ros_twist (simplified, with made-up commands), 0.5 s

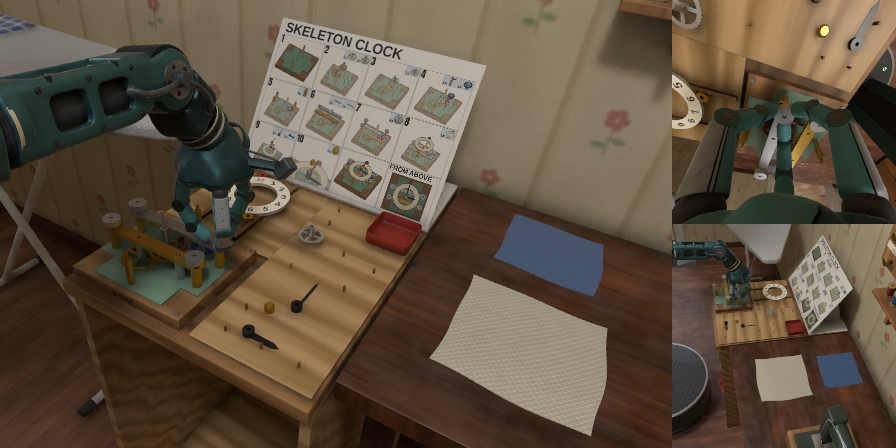R 425 144 840, -1 0 -100, -98 -18 1, 18, tips 0 -18 152, 16 9 152, -15 8 152. Base. Camera 169 -356 1263, 56 59 -58, 76 -64 9

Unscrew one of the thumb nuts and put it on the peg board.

twist: {linear: {x: 0.001, y: 0.001, z: 0.008}, angular: {x: 0.00, y: 0.00, z: -0.13}}
gripper: {position: 0.020}
thumb: {thumb_x: 0.000, thumb_y: -0.023, thumb_z: 0.009}
index: {index_x: 0.028, index_y: 0.016, index_z: 0.013}
middle: {middle_x: -0.029, middle_y: 0.016, middle_z: 0.014}
cmd_vel: {linear: {x: 0.000, y: 0.000}, angular: {z: 0.000}}
